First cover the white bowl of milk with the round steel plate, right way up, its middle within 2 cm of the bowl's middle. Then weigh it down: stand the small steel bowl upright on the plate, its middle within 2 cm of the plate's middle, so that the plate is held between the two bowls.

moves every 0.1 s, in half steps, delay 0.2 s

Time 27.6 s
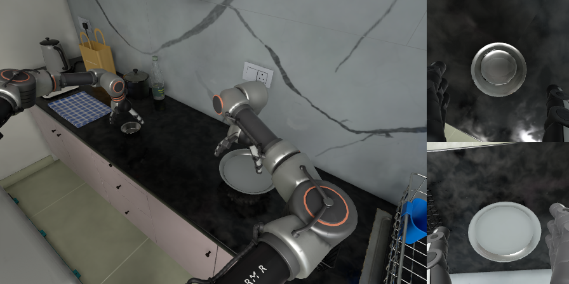C541 R531636387500600500420500560126t500425645i523574647m500574647r477574647e550587304 L404679491503598522599500488126t500576645i523426647m500426646r477426647e352599417

L502526503t500494499i500506499m500506500r500506499
L505552509t500489500i500511500m500512500r500511500
L504562511t500490499i500510499m500512500r500511499
L502558512t500491499i500511500m500511500r500511500
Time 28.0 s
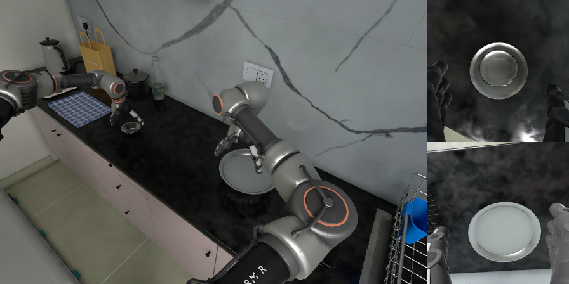C541 R531636387500600500420500560126t500425645i523574647m500574647r477574647e550587304 L404685492503598522599500488119t500570646i523433647m500433647r477433647e354602417

L500544509t500493500i500511500m500511500r500511500
L501528506t500493500i500511500m500512500r500512500
L499514503t500493500i500511500m500511500r500512500
Lt500493499i500511500m500512500r500512500
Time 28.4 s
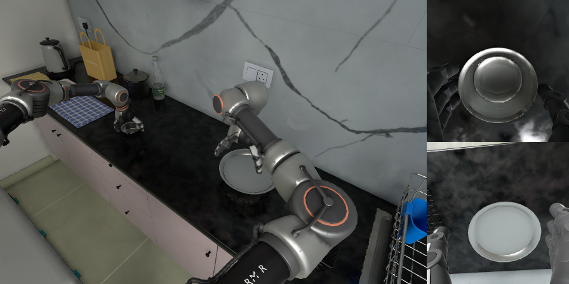C541 R531636387500600500420500560126t500425645i523574647m500574647r477574647e550587304 L405694494503598522599500488095t500560646i523446647m500447647r477446647e359609418

Li500511500m500499500r500512500
Lt500501500i500499500m500501500r500501500
Lt500493501i500501500m500505500r500499500
Lt500485502i500504500m500509500r500502500
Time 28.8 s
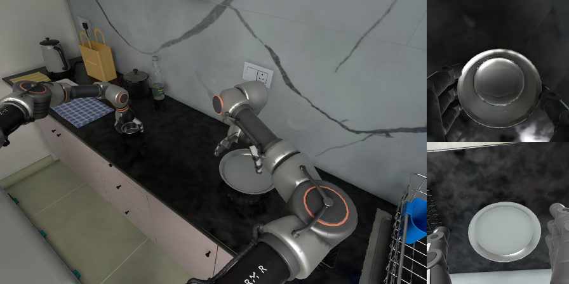C541 R531636387500600500420500560126t500425645i523574647m500574647r477574647e550587304 L405695494503597522599500488090t500558645i523454647m500450647r477457647e359609418

L500498500t500482501i500507500m500510500r500506500
L501488502t500481500i500512499m500515499r500511499
L501472502t500481499m500516499
L502450499t500482500i500513499m500517499e487464501
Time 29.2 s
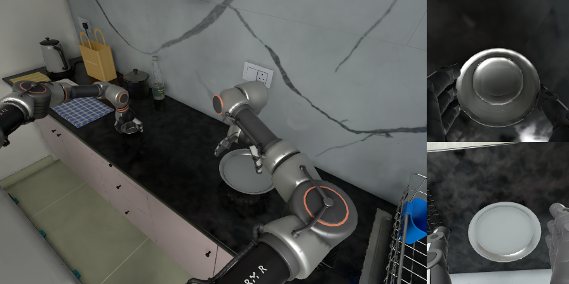C541 R531636387500600500420500560126t500425645i523574647m500574647r477574647e550587304 L405694495503597522599500488087t500555645i523453647m500450647r477457647e359608418

L504430495i500512499m500516499
L510416492
L521410488500500500500
L532410484
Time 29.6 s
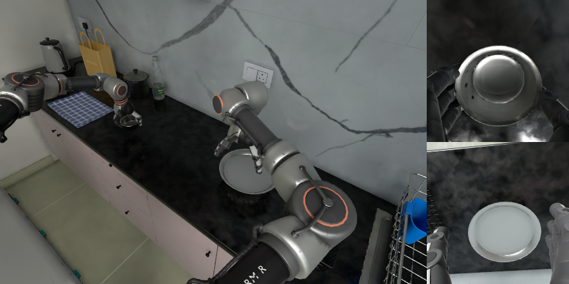C541 R531636387500600500420499560126t500425645i523574647m500574647r477574647e550587304 L406680494503597523599500488084t500554645i523454646m500452646r477460646e355600418

L539416480
L539432480
L531452483
L517476490
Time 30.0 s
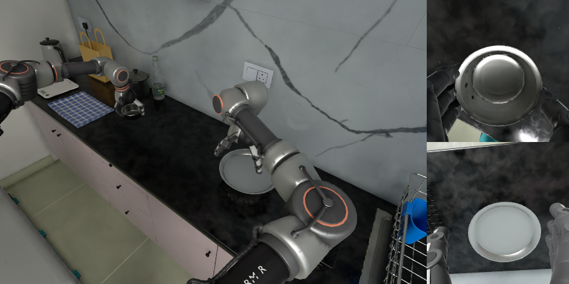C541 R531636387500600500420499560126t500425645i523574647m500574647r477574647e550587304 L413662490503597523599500488084t500554645i523454646m500452646r477460646e355591418

hold
hold
hold
B500500499
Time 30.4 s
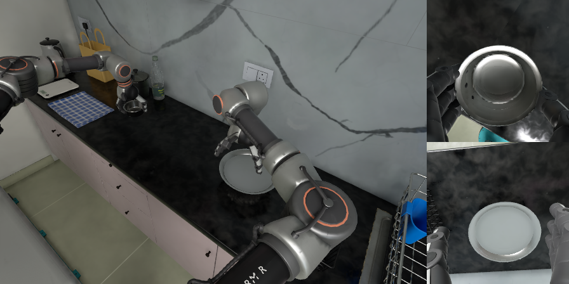C541 R531636387500600500420500560126t500425645i523574647m500574647r477574647e550587304 L416659489503597523599500488084t500554645i523454646m500452646r477460646e356589418

B500500492
B500500479
B500500465
B500500451
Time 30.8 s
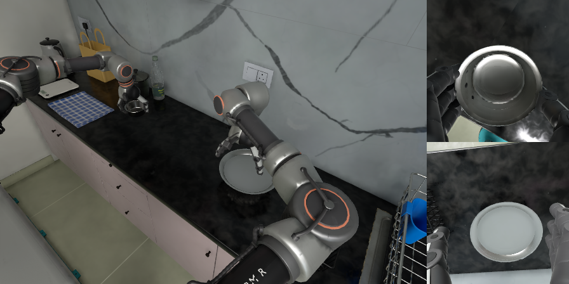C541 R534636384500600500422500562126t500425645i523574647m500574647r477574647e551587300 L421659489504597522599500485084t500554645i523454646m500452646r477460646e360589419

B500500441
B500500433
B500500429
B500500428
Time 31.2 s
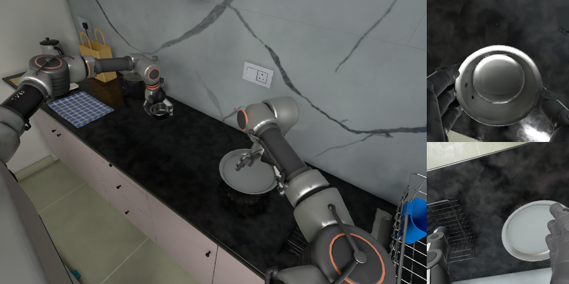C541 R551636361500600500434500575126t500425645i523574647m500574647r477574647e554587276 L459659484507597521595500469084t500554645i523454646m500452646r477460646e386589426

B500500431
B500500437
B500500445
B500500456
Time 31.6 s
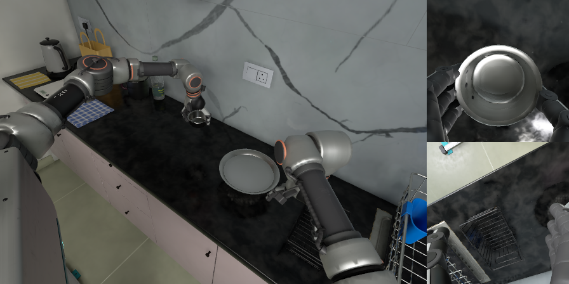C541 R567636330500600501451499587126t500425645i523574647m500574647r477574647e551587246 L502659470511597519586500450084t500554645i523454646m500452646r477460646e419589429

B500500470
B500500485
hold
hold
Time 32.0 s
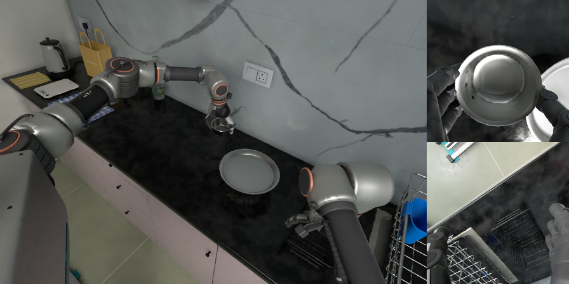C541 R572636315500600501460499591126t500425645i523574647m500574647r477574647e548588233 L521659460513597519581500441084t500554645i523454646m500452646r477460646e434589427

hold
hold
hold
L513502479
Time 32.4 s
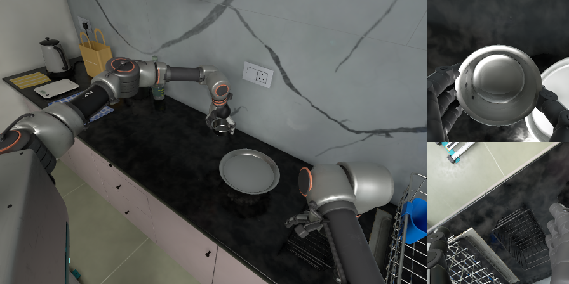C541 R572636315500600500459500591126t500425645i523574647m500574647r477574647e548587233 L520659460513597518581500441084t500554645i523454646m500452646r477460646e434589427

L528506459
L542508440
L552508425499500503500
L557510418
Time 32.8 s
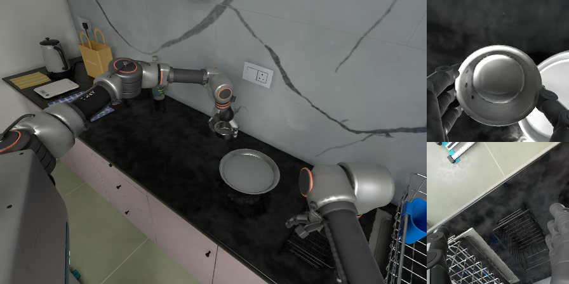C541 R572636315500600500459500591126t500425645i523574647m500574647r477574647e548587233 L526661452513597518581500441084t500554645i523454646m500452646r477460646e438589426

L557510418
L556510419498500501500
L556512419
L556516419
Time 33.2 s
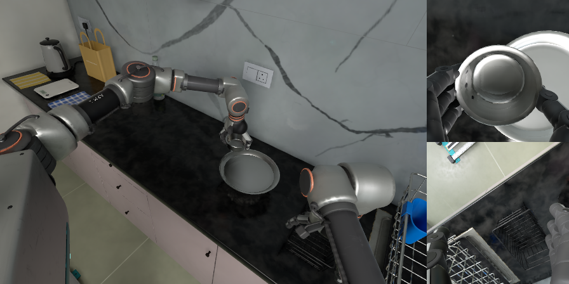C541 R572636315500600500459500591126t500425645i523574647m500574647r477574647e548587233 L539663434512598518581501441084t500554645i523454646m500452646r477460646e450590420

L553522423498500501500
L540538441
L525550463
L512546484e518516483
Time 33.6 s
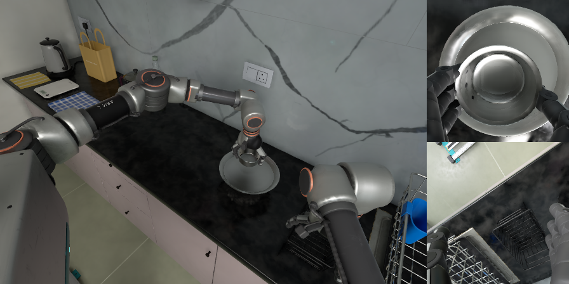C541 R572636315500600500459500591126t500425645i523574647m500574647r477574647e548587233 L550668418511598517581501442084t500554645i523454646m500452646r477460646e462593411

L503536496e510512492
L500524500
L499516498
hold
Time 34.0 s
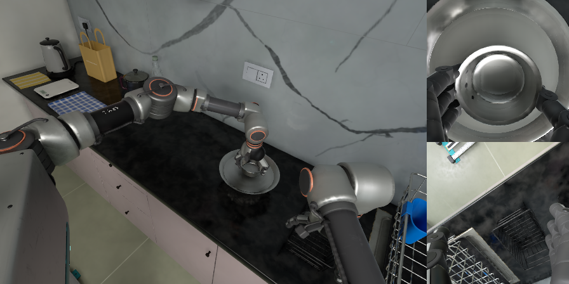C541 R572636315500600500459500591126t500425645i523574647m500574647r477574647e548588233 L551677416511598517581501442084t500554645i523454646m500452646r477460646e465597409

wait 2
L500500500
hold
Lt500491501i500506500m500507500r500503500
L500502500t500501500i500500501m500500501r500501500
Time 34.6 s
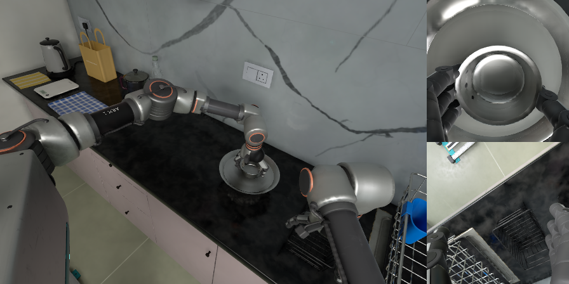C541 R572636315500600500459500591126t500425645i523574647m500574647r477574647e548587233 L551678416511598517581501442085t500554645i523454646m500452646r477460646e465597409

Li500499500m500499500r500499500
Lt500501500i500499500m500499500r500498500
L500498500t500501500i500498500m500498500r500498500
L499494498t500502500i500498500m500498500r500497500
L498484497t500507500i500490500m500492500r500487500
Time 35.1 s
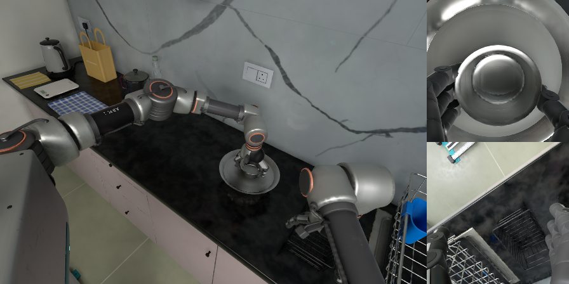C541 R572636315500600500459500591126t500425645i523574647m500574647r477574647e548587233 L551678416511598517581501442089t500557645i523452647m500450647r477458646e465597409

L497472495t500513500i500486500m500488500r500480500
L494456494t500514500i500483500m500486500r500479500
L491440489t500511501i500483500m500484500r500479500
L484428479r500487500
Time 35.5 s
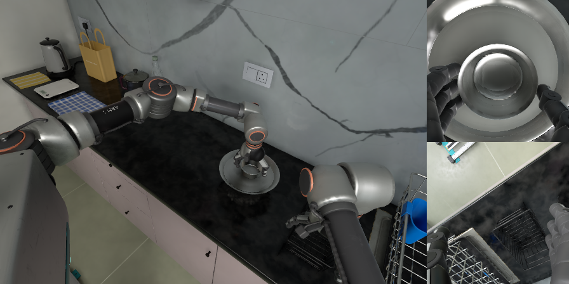C541 R572636315500600500459500591126t500425645i523574647m500574647r477574647e548587233 L551673415511598517581501442107t500565645i523440647m500440647r477443647e464594410

L470426466t500504500r500493499
L457434455t500503500i500499500
L445448446r500499500
L446460448
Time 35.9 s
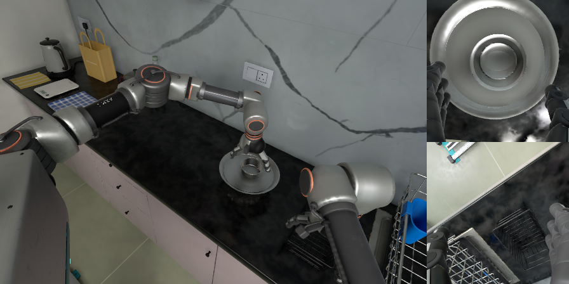C541 R572636315500600500459499591126t500425645i523574647m500574647r477574647e548587233 L546658410512598517581500442126t500574645i523426647m500426647r477427647e458584414

L459472459
L476484472
L490494490
hold
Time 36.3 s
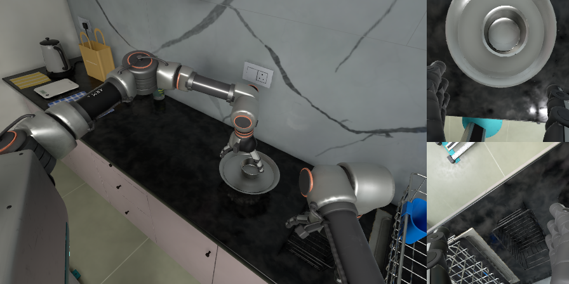C541 R572636315500600501459499591126t500425645i523574647m500574647r477574647e548587233 L536650399512598517581500441126t500576645i523426647m500426647r477426647e452579417

hold
hold
hold
hold
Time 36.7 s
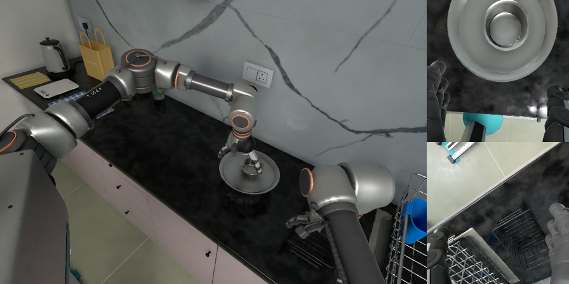C541 R572636315500600500459500591126t500425645i523574647m500574647r477574647e548587233 L535650399511598517581501442126t500576645i523426647m500426647r477426647e452578417

hold
hold
hold
hold
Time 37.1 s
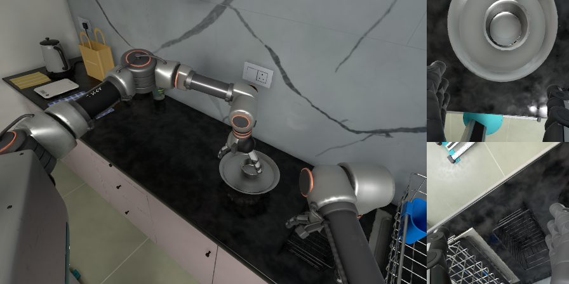C541 R572636315500600500459500591126t500425645i523574647m500574647r477574647e548587233 L535650399511598517581501442126t500576645i523426647m500426647r477426647e452578417

hold
hold
hold
hold
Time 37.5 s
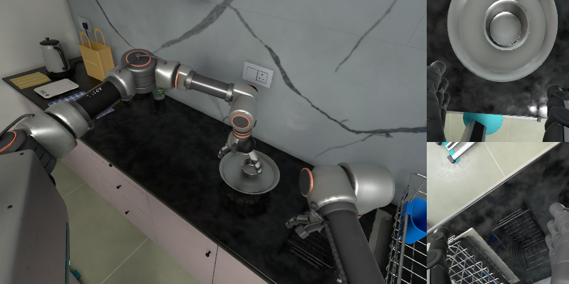C541 R572636315500600500459500591126t500425645i523574647m500574647r477574647e548587233 L535650399511598517581501442126t500576645i523426647m500426647r477426647e452578417

done
